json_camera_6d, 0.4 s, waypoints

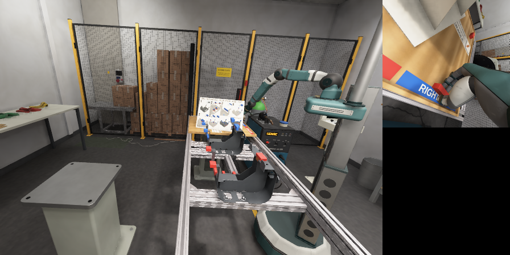R 538 -69 1710, 28 72 63, -93 4 37, 18, tips 15 31 124, 21 64 125, 5 64 125. Base. Camera 517, 5 -94 -34
{"arm": {"position": [0.538, -0.069, 1.710], "rotation": [-0.241, 0.688, -0.684, -0.929, 0.040, 0.368], "gripper": 0.018, "thumb": [0.015, 0.031, 0.124], "index": [0.021, 0.064, 0.125], "middle": [0.005, 0.064, 0.125]}, "base": [0.000, 0.000, 0.000]}

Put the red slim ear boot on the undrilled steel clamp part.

{"arm": {"position": [0.539, -0.068, 1.711], "rotation": [-0.480, 0.621, -0.619, -0.860, -0.191, 0.474], "gripper": 0.017, "thumb": [0.015, 0.031, 0.125], "index": [0.021, 0.063, 0.126], "middle": [0.004, 0.063, 0.125]}, "base": [0.000, 0.000, 0.000]}
